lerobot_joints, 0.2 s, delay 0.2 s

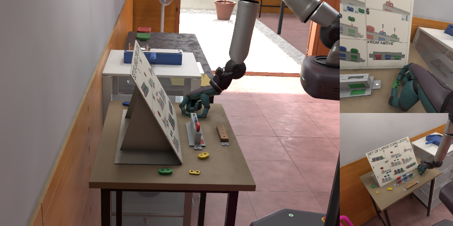R joints 12 58 13 118 -14 -37 27, 520 79 777, 10 44 -89, 98 -22 0, 13, tips 18 27 107, 17 66 108, 6 44 64, -10 41 58, -21 40 52. Torso joints 696. Base. Camera 359 1542 1373, 15 -92 -37, -98 -18 4
{"j1.pos": 12.4, "j2.pos": 57.8, "j3.pos": 12.8, "j4.pos": 118.2, "j5.pos": -14.2, "j6.pos": -36.7, "j7.pos": 27.0, "grip.pos": 14, "thumb_x.pos": 18.4, "thumb_y.pos": 26.5, "thumb_z.pos": 106.7, "index_x.pos": 17.4, "index_y.pos": 65.9, "index_z.pos": 107.6, "middle_x.pos": 6.4, "middle_y.pos": 43.6, "middle_z.pos": 64.2, "ring_x.pos": -9.5, "ring_y.pos": 40.8, "ring_z.pos": 57.7, "little_x.pos": -21.1, "little_y.pos": 39.8, "little_z.pos": 52.1, "t1.pos": 695.6, "forward.pos": 0.0, "left.pos": 0.0, "turn_left.pos": 0.0}

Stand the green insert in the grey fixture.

{"j1.pos": 12.8, "j2.pos": 54.9, "j3.pos": 13.3, "j4.pos": 119.5, "j5.pos": -14.1, "j6.pos": -35.2, "j7.pos": 27.5, "grip.pos": 0, "thumb_x.pos": 17.1, "thumb_y.pos": 29.5, "thumb_z.pos": 104.7, "index_x.pos": 18.4, "index_y.pos": 60.9, "index_z.pos": 105.7, "middle_x.pos": 6.4, "middle_y.pos": 44.6, "middle_z.pos": 63.0, "ring_x.pos": -10.2, "ring_y.pos": 43.3, "ring_z.pos": 56.6, "little_x.pos": -21.1, "little_y.pos": 40.8, "little_z.pos": 51.5, "t1.pos": 695.6, "forward.pos": -0.1, "left.pos": 0.0, "turn_left.pos": 0.0}
